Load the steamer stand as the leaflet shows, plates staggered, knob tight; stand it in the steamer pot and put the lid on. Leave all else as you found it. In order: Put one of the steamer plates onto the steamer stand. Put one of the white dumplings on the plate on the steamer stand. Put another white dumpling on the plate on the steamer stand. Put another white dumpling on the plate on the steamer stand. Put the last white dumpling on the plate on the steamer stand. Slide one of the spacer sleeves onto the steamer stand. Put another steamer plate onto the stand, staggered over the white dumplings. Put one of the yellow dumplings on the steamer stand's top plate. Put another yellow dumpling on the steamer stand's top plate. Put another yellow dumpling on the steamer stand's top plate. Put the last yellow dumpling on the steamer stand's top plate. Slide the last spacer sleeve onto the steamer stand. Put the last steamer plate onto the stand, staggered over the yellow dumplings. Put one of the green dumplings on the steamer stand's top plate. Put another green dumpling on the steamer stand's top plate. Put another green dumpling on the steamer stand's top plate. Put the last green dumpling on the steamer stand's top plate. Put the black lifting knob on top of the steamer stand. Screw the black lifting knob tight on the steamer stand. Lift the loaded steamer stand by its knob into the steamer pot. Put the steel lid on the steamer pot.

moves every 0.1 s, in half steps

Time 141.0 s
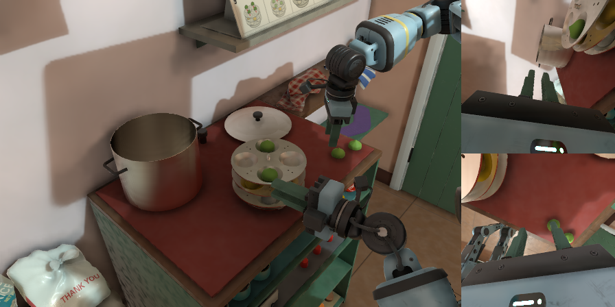C536 R560648465496600500506500600048e630573491 L513624392419500558500600500016e580652292

R553550552499500494500
R542552541499500494500
R525544523501500496500
R509532507
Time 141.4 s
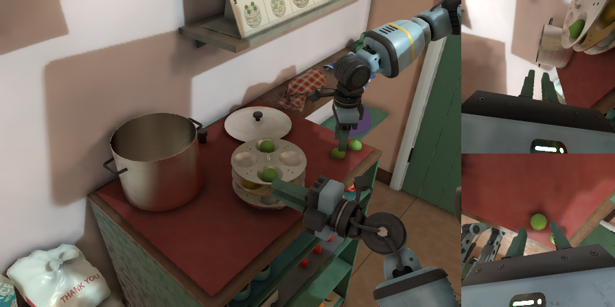C536 R568658472500600500506500600048e636573489 L513625392419501558500600500016e581652292

R500516500
hold
hold
R500514500500500500497
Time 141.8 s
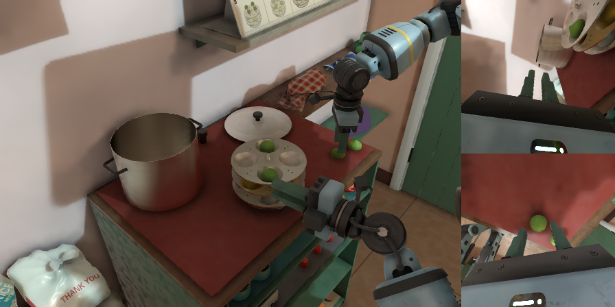C536 R568660472500600500506500600047e636573490 L513624392419501558500600500016e581652292

R499530502500500500496
R500536503500500500497
R500532500
R500520500500500500497
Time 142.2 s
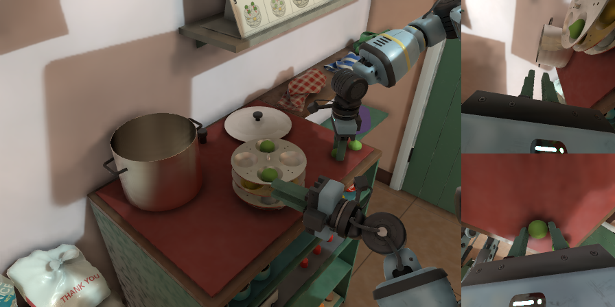C536 R568667472500600500506500600039e633575490 L513625392419501558500600500016e581652292

hold
R500500500500500500497
hold
R500500500500500500497
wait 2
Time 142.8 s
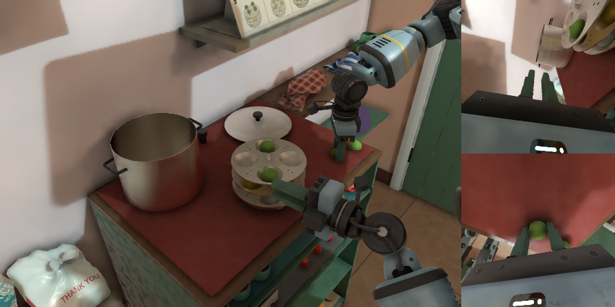C536 R568667472500600500506500600034e632575490 L513625392419501558500600500016e581652292

hold
R500500500500500500497
R500500500500500500496
R500500500500500500508
hold
R500500500500500500508
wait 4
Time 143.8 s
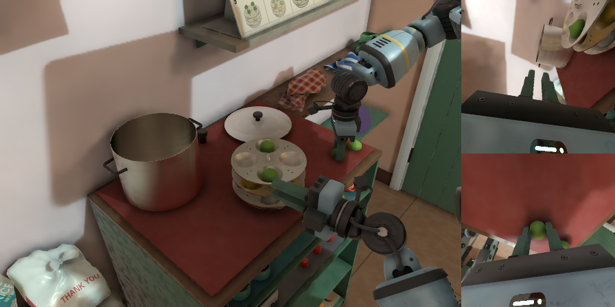C536 R568667472500600500506500600031e632575490 L513625392419501558500600500016e581652292

R500486500
R498470499
R486450486
R470436471
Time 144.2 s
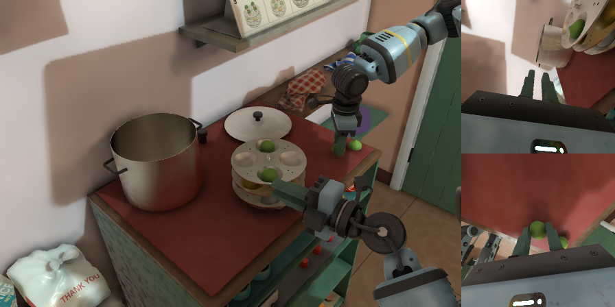C536 R566661471500600500506500600031e634574490 L513624392419500558500600500016e581652292

R452432457
R441436445e437500506
R433442439e419498505
R430446437
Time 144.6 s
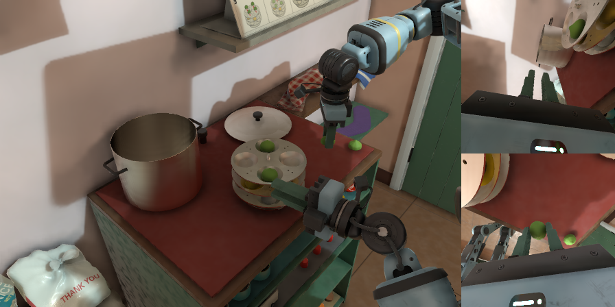C536 R554647460500600500506500600031e622574491 L513624392419500558500600500016e581652292

R431452435
R429456436
R427462434
R429468436
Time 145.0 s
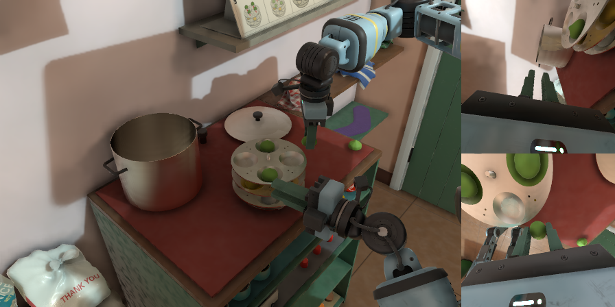C536 R539637446500600500506500600031e601574489 L513625392419501558500600500016e581652292

R441484445e417496475
R456500459500500500500e438496479
R476514479
R492522494
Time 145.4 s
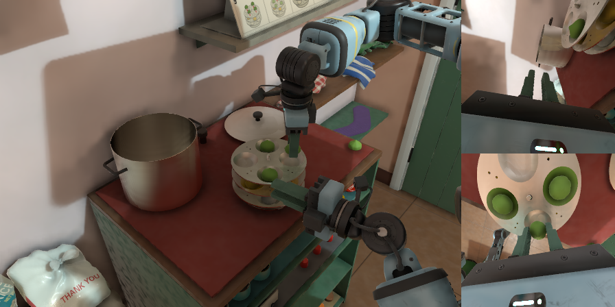C536 R529636437500600500506500600031e588574485 L513625392419501558501600500016e581652291

R498514499
hold
R500500500
hold
R502502501
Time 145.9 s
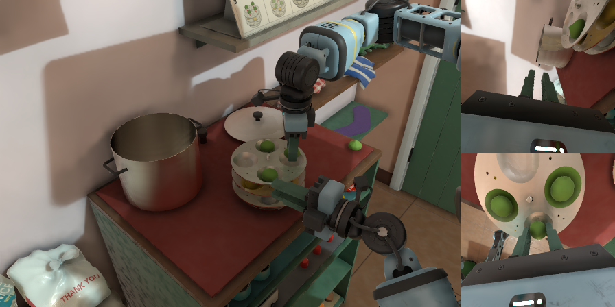C536 R528638436500600500506500600031e587575485 L513625392419501558500600500016e581652291

R502510501
R500516500
R500512500
R500506500500500500512
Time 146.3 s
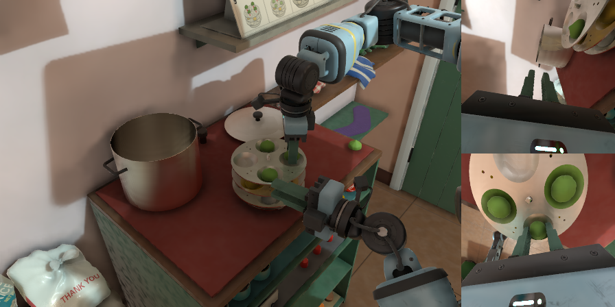C536 R528641437500600500506500600031e588576485 L513625392419501558500600500016e581652291

hold
hold
hold
R500498500
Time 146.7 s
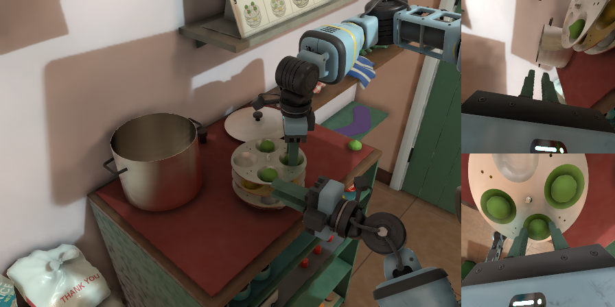C536 R529641437500600500506500600043e588576485 L513625392419501558500600500016e581652291

R499488502
R500478503
R509470505
R520470511500500500505
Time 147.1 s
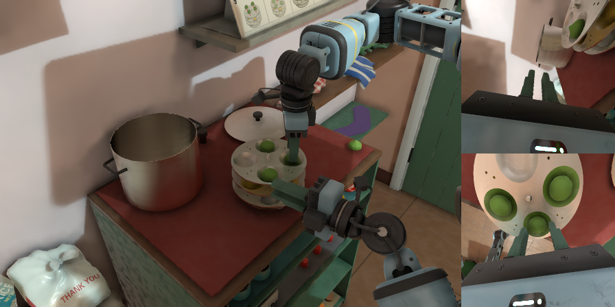C536 R529637437500600500506500600043e589575485 L513625392419501558500600500016e581652291

R540480530
R561496546
R570510556
R572520560
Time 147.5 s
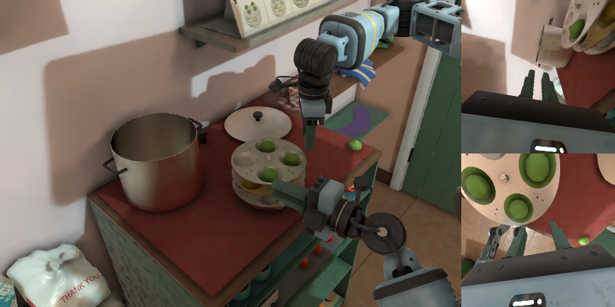C536 R541635446500600500506500600048e604573490 L513625392419501558500600500016e581652291

R572524560
R574528561
R571530562
R571530562
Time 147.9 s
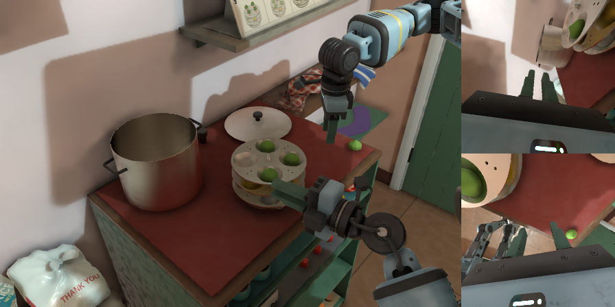C536 R557641459500600500506500600048e626573491 L513625392419501558500600500016e581652291

R571532562
R569534560
R569538560
R565542560
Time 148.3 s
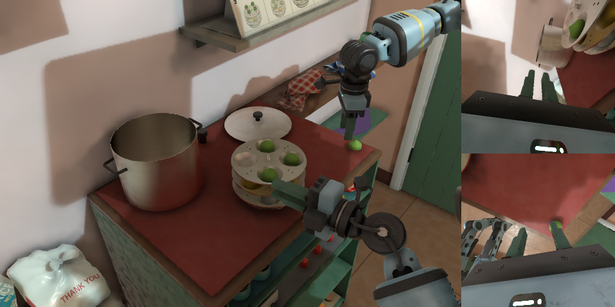C536 R572649473500600500506500600048e644570488 L513625392419500558500600500016e581652291

R555542549e547494486
R543542536e532500489
R524536521
R509528507
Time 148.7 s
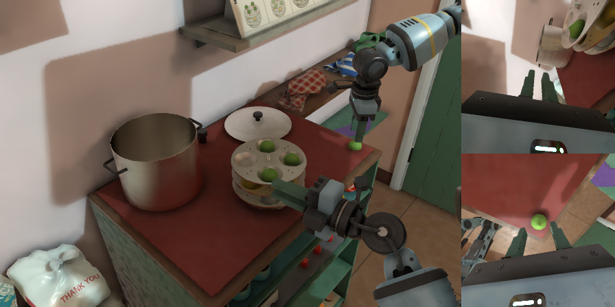C536 R582658481500600500506500600048e650569485 L513624392419500558500600500016e581652291

R500514500
hold
R500500500
hold
R500502500500500500497
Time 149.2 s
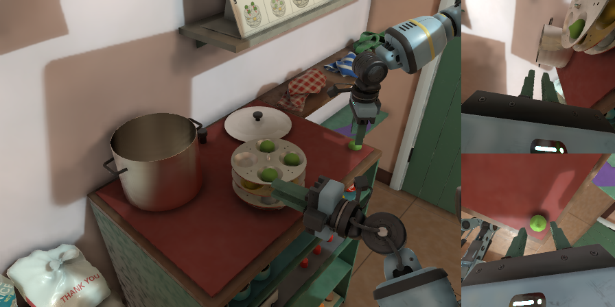C536 R582660481500600500506500600048e650569486 L513625392419501558500600500016e581652291

R500514500500500500496
R500528500
R500536500500500500497
R500534500
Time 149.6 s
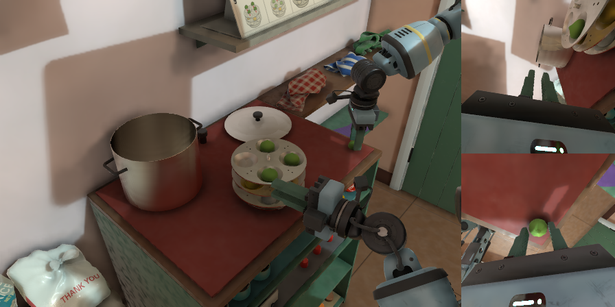C536 R582666481500600500506500600041e647570487 L513625392419501558500600500016e581652291

R500520500500500500497
hold
R500500500500500500497
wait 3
R500500500500500500497
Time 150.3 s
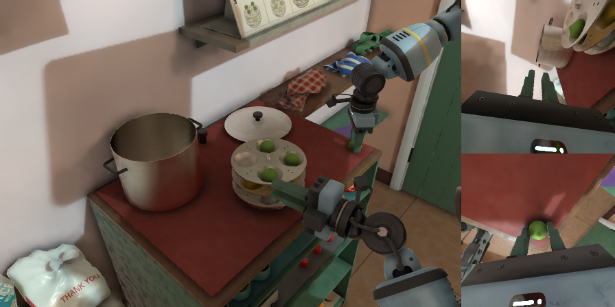C536 R582667481500600500506500600035e646571487 L513625392419501558500600500016e581652291

R500500500500500500496
R500500500500500500508
hold
R500500500500500500508
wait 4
R500486500
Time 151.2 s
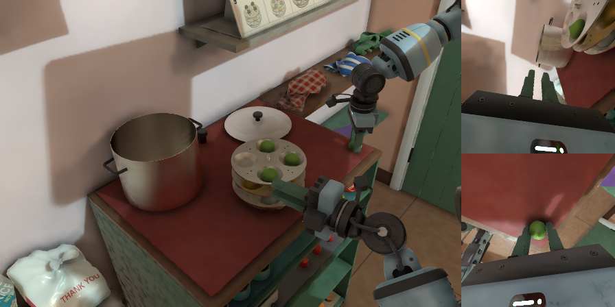C536 R582667481500600500506500600032e646571487 L513625392419501558500600500016e581652291

R496470499
R480454489
R462444477
R441442465
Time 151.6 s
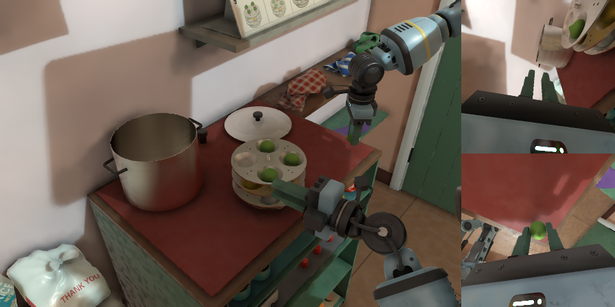C536 R578658479500600500506500600032e646570487 L513624392419500558500600500016e581652291

R424446457
R415452453500500500500
R412456450
R412460450
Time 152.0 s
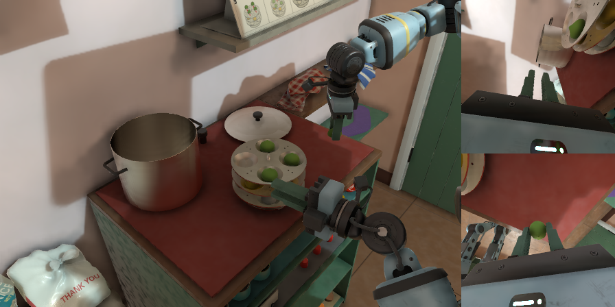C536 R560647469500600500506500600032e631572490 L513625392419501558500600500016e581652292

R412462450e403502507
R412464450
R409464451
R409470451
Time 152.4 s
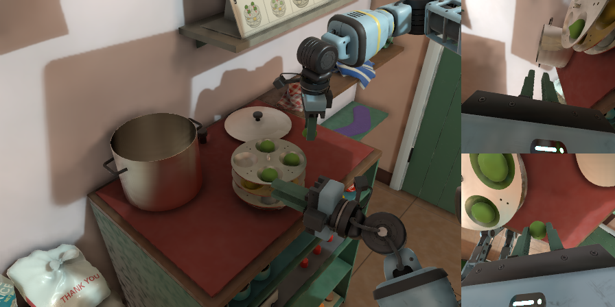C536 R540639458500600500506500600032e609573491 L513625392419501558500600500016e581652292

R407472449
R407478449
R406482451
R403488451e401494457
